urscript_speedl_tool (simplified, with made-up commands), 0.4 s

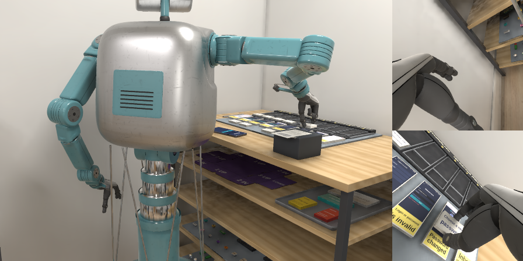R 449 294 1435, 5 100 -2, 86 -4 51, 17, tips 15 24 124, 15 68 125, 7 44 64. L -360 668 1489, 5 99 13, -33 14 -93, 96, tips 15 12 123, 21 -106 124, 4 -106 125. Base. Camera 1200, 0 22 97, 100 -1 0

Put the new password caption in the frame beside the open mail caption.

right: speedl(in_tool([0.177, 0.145, -0.008, -0.10, -0.10, -0.05]), a=5)
right: rq_move(250)
right: set_thumb([0.000, 0.000, 0.000])
right: set_index([0.000, 0.000, 0.000])
right: set_middle([0.000, 0.000, 0.000])
left: speedl(in_tool([0.000, 0.000, 0.000, 0.00, 0.00, 0.00]), a=5)
left: rq_move(0)
left: set_thumb([0.000, 0.000, 0.000])
left: set_index([0.000, 0.000, 0.000])
left: set_middle([0.000, 0.000, 0.000])
set_base([0.000, 0.000, 0.000])
